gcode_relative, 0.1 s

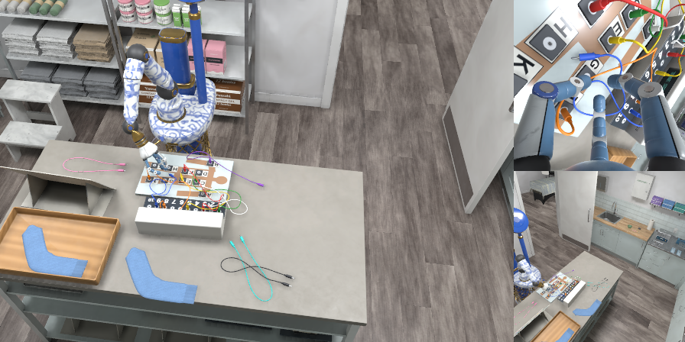R 476 53 90, 28 54 -80, 86 22 45, 26, tips 0 -21 146, 18 10 147, -18 10 147. Base. Camera 1869 645 1796, -64 -6 -76, -11 99 1

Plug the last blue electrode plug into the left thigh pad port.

G91 G1 X-2.2 Y0.3 Z4.7 A-1.3 B5.0 C-5.7 S26.0
